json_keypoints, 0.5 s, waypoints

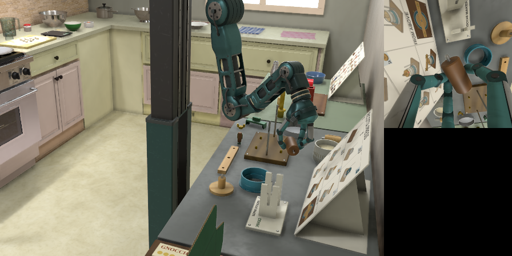R 388 -158 1058, 0 2 -100, -75 66 1, 24, tips 0 -8 148, 39 22 152, -7 4 148. Base. Camera 435 -1467 1658, -28 87 -40, 95 31 2
{"arm": {"points": [387.7, -161.3, 1177.7, 404.6, -173.1, 1057.4, 371.4, -143.6, 1058.0], "thumb": [0.0, -8.4, 148.5], "index": [38.5, 22.3, 151.7], "middle": [-7.5, 4.3, 147.9]}, "base": [0.0, 0.0, 0.000]}

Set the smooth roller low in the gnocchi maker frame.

{"arm": {"points": [359.7, -277.6, 1155.5, 367.1, -287.3, 1035.2, 352.1, -262.3, 1035.8], "thumb": [2.0, -1.9, 145.5], "index": [3.5, 4.3, 136.7], "middle": [13.5, 4.4, 136.9]}}
